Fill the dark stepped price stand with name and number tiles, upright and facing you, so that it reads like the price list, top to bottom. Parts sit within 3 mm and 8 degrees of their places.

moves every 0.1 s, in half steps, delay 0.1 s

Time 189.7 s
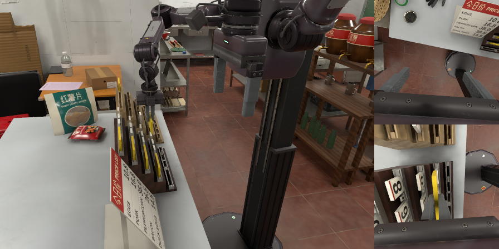C527 R464635524500600500597500524007e472535591 L522550381500600500466500594110e592473414

R552522411
R549524411
R549526411
R547538417
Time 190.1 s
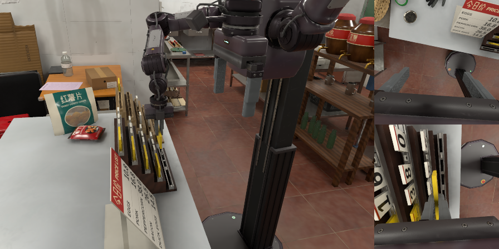C527 R476641503500600501597500524007e470542570 L522551381500600500466500594110e592473413

R542556427e521538413
R532566444e525538427
R521568466e525540450
R510560484e521534471
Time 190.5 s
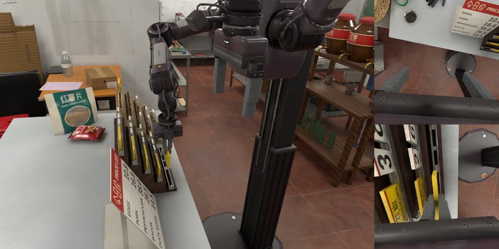C527 R485653486500600501597500524007e474550551 L522551380500600500466500594110e592473413

R505546496
R501532502
R502520503
R501510502
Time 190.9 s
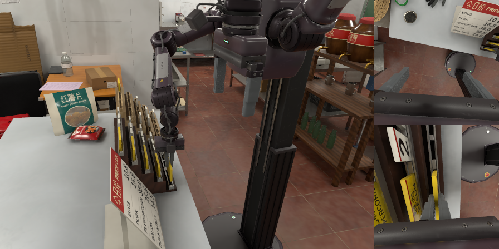C527 R486664484500600500597500524007e477557547 L522550381500600500466500594110e592472414

hold
hold
R502498503
hold
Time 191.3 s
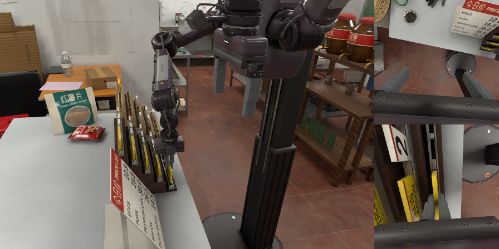C527 R486666483500600500597500524007e478557547 L522551381500600500466500594110e592472413

hold
hold
R501498504
R499498506
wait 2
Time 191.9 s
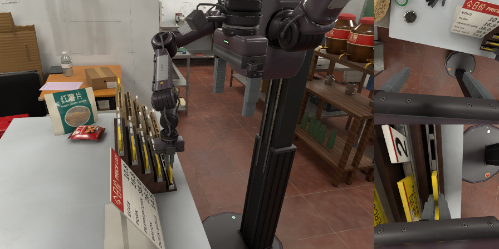C527 R486666484500600500597500524007e478557547 L522550381500600500466500594110e592472413

hold
R501500502
R503506500
R503508500
R501508502
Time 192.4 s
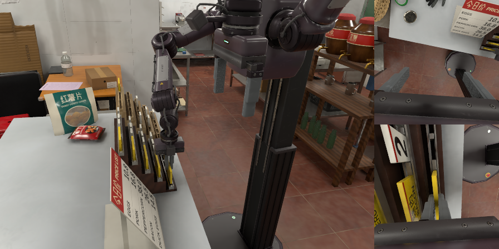C527 R486666484500600500597500524007e478558547 L522550381500600500466500594110e592472413

R500508503
R501510502
R501510502
R502508503
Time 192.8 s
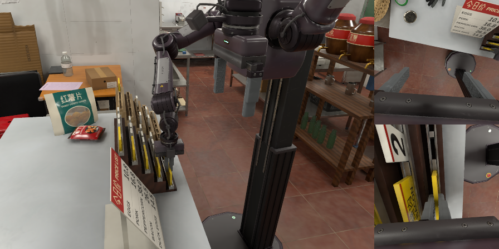C527 R486669483500600500597500524007e479559546 L522550381500600500466500594110e592472413

R502508503
R501510502
R501506502
R501498502
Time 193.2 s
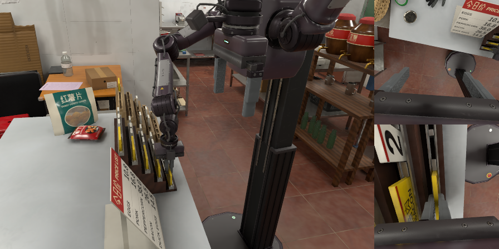C527 R486671483500600500597500524007e480560545 L522550381500600500466500594110e592472413

hold
hold
hold
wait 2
R501498504498500501512
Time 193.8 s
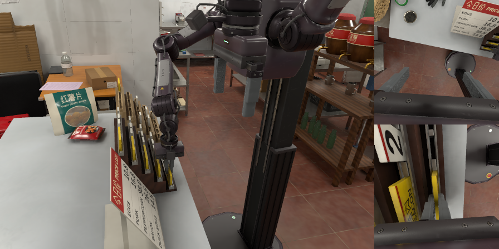C527 R486671483500600500597500524007e480560545 L522550381500600500466500594110e592473413

hold
hold
hold
hold
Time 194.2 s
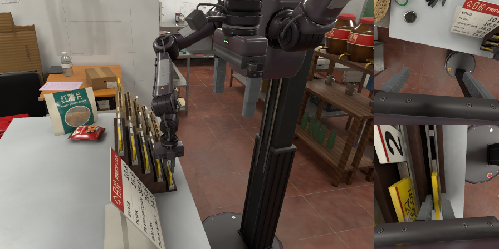C527 R486671484500600500597501524019e480560546 L522550381500600500466500594110e592472413

R501492502
R501482502
R501468507
R498456517
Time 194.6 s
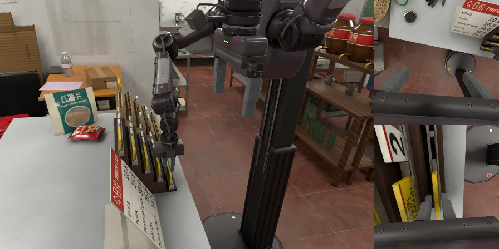C527 R486668484499600500597501524019e479559546 L522550381500600500466500594110e592472413

R492454539
R489462564
R484474586
R481486599e482476585
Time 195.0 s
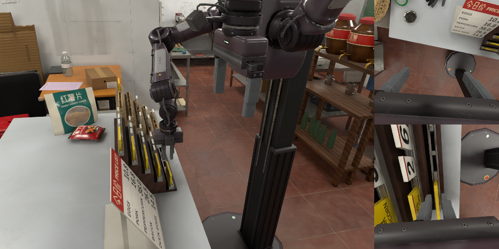C527 R484659494499600500597501524019e474554556 L522551381500600500466500594110e592472413

R478494606e489474590
R478496606e497478591
R478498606e504478593
R478500606e512480590
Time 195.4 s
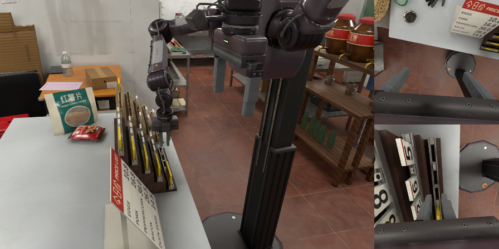C527 R478658517499600500597501524019e472549577 L522550381500600500466500594110e592472413

R480498607e519478589
R478498608500502500500e525476587
R478498608e531474585
R478498606
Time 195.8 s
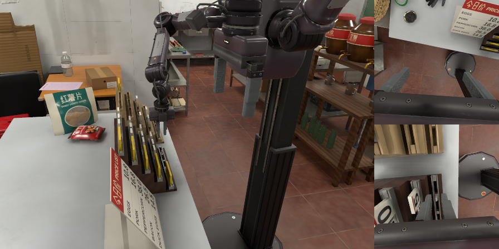C527 R473658540499600500597501523019e476544598 L522551381500600500466500594110e592473413

R478498606
R478498606
R478498606
R478498606
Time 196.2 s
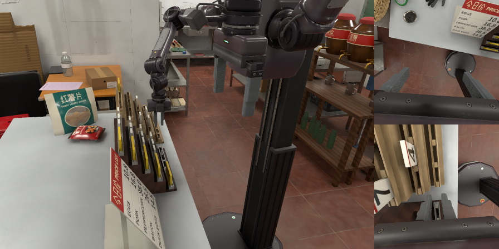C527 R468658564500600499597501523019e485539616 L522550381500600500466500594110e592473413

R478498606500500500500
R478498606
R478498606
R478498606
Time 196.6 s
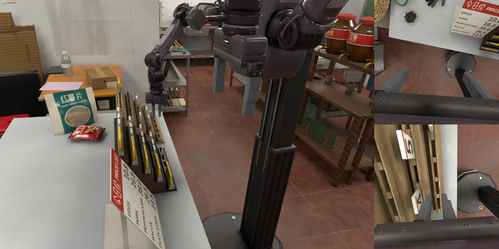C527 R463657587500600499597500524019e497535627 L522550381500600500466500594110e591473413

R478498606
R479500603
R480506594
R483514579
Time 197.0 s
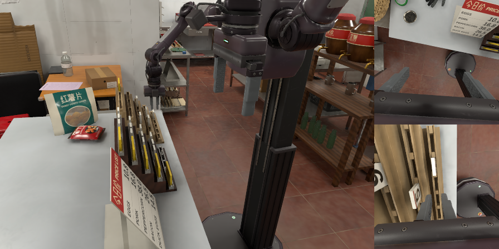C527 R458658611500600499597500523019e505534633 L522550381500600500466500594110e591473413

R489520557
R493524536
R498522520
R502514509
